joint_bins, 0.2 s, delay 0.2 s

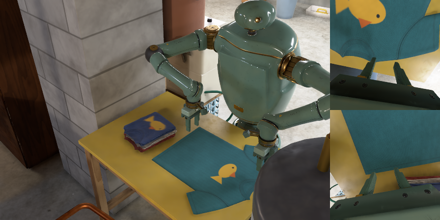R joints 98 26 -104 118 -130 93 -30, 408 -75 64, 0 -1 -100, 100 9 0, 50. L joints -44 118 27 131 97 -65 -2, 378 310 62, -1 0 -100, -100 -9 1, 50. Torso joints 217. Base. Camera 1352 867 1098, -52 -63 -58, -76 65 -3

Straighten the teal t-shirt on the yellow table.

128 128 128 128 128 128 128 116 128 128 128 128 128 128 128 116 128 128 128 128
